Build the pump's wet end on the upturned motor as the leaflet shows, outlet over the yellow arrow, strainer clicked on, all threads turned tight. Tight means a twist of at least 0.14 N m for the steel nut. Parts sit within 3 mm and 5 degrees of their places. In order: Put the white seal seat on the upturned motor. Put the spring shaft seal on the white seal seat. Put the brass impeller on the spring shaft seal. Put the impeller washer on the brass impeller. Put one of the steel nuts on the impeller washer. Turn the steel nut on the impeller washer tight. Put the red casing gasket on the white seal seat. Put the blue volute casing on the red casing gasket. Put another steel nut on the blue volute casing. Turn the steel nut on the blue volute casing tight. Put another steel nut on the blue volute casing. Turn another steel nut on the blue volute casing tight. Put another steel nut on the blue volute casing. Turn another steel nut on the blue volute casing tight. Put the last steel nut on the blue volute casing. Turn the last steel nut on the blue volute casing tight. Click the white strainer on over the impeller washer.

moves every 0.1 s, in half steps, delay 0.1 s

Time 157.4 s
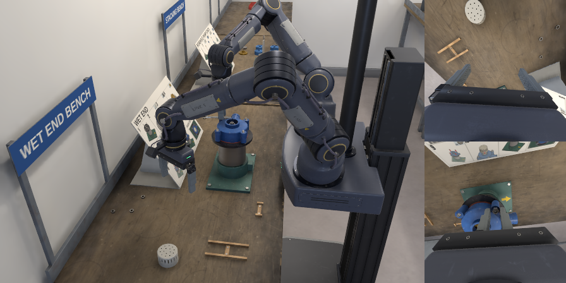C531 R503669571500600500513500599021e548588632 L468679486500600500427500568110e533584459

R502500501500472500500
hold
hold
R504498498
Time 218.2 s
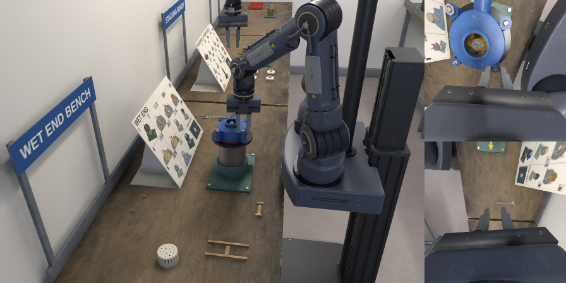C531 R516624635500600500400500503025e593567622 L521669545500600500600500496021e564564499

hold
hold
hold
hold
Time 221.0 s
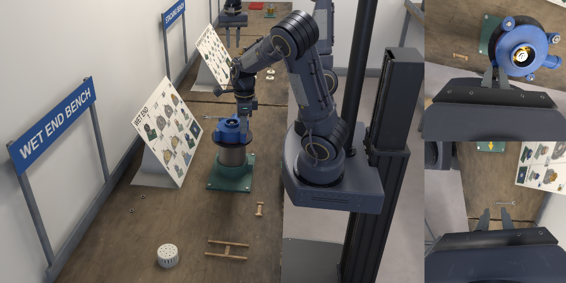C531 R516624635500600499400500503025e593567622 L521669545500600500511500599012e546569484

L500498497500574500509
hold
hold
hold
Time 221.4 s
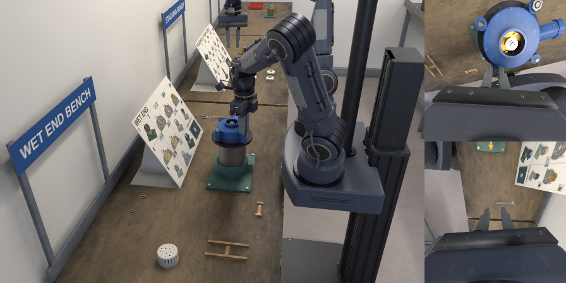C531 R516624635500600499400500503025e593567622 L521669545500600500551500586019e544570482

L501500498500500500500
hold
hold
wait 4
L501498498500452500500
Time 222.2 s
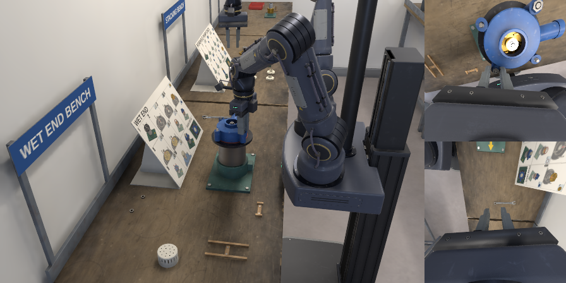C531 R516624635500600500400500503025e593567622 L521670545500600500551500586021e544570482

L501498498500404500500
L503498500500380503500
L503500500499380502500
L503500497500378500500
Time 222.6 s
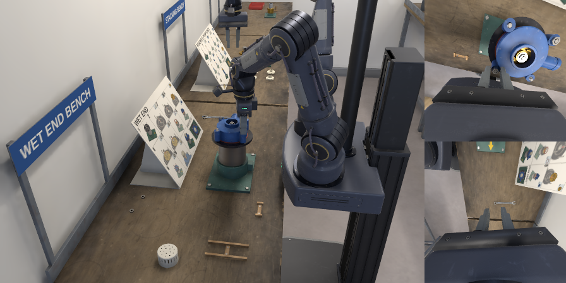C531 R516624635500600500400500503025e593567622 L521669545500600500488500599021e546569483

L501500498500382500500
L501498498500380500500
L503498500500378500500e519492515
L503498500502378501500
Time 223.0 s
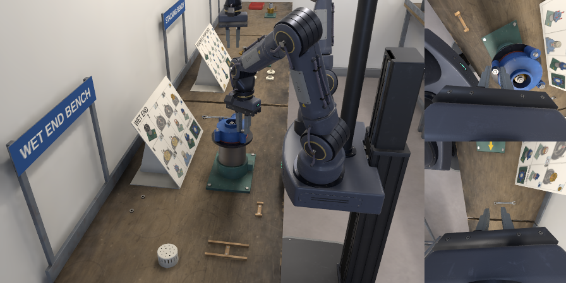C531 R516624635500600500400500503025e593567622 L521670545500600500416500555021e549568486

L501498498500380500500
L503500497500380500500
L501500498500382500500
L501498498500382500500
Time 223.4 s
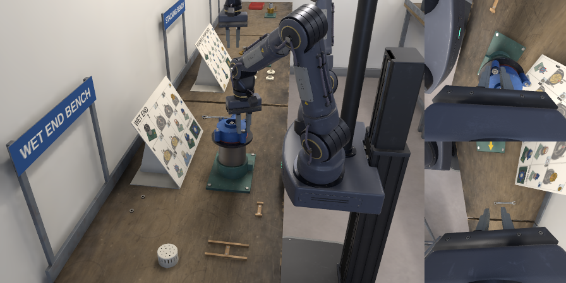C531 R516624635500600500400500503025e593567622 L521670545500600500404500471021e553566488

L501498498500380500500
L503500500500378500500
L503500500500382500500
L501498498500380500500
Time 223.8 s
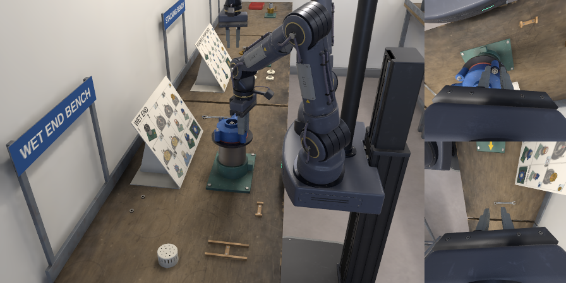C531 R516624635500600500400500503025e593567622 L521670545500600500461500408021e555565491

L501498498500380500500
L501500498500380500500
L501500498500380500500e519494521
L503498497500380500500
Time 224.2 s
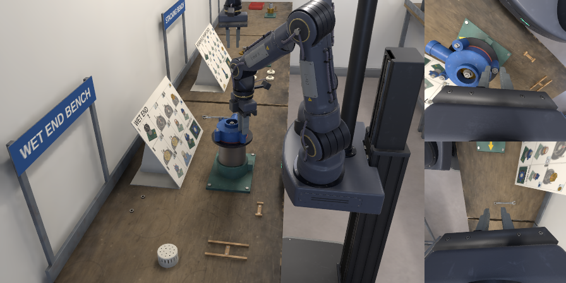C531 R516624635500600500400500503025e593567622 L521670545500600500546500411021e558565493

L504498498499382502500
L501500498499380502500
L501500498500388500479
L501500498502426501500
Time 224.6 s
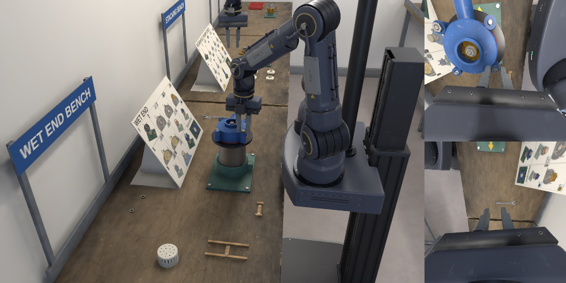C531 R516624635500600500400500503025e593567622 L521670545500600500597500477021e562564498

hold
L501498498500496500500
L501498498
hold
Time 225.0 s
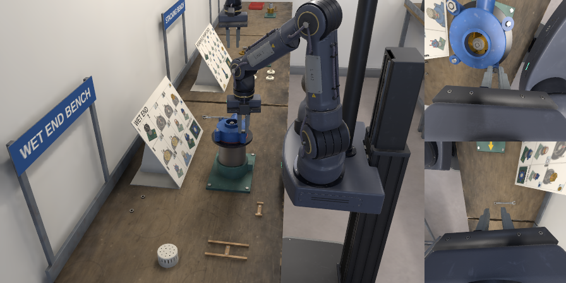C531 R516624635500600500400500503025e593567622 L521670545500600500600500498012e564563499

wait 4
L501496498
hold
hold
L501496498500546500500
L501496498500594500500
L501496498500616500500
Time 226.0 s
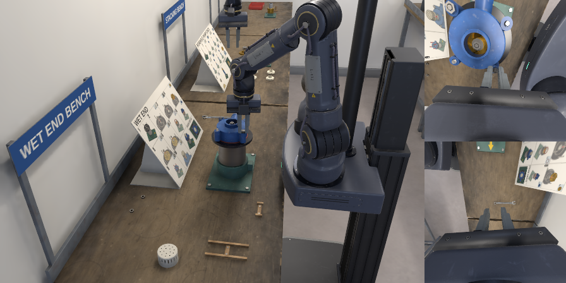C531 R516624635500600500400500503025e593567622 L521670545500600500599500487012e563564499

L501496498500614500500
L501496498500616500500
L501496498500618500500
L503496497500614500500
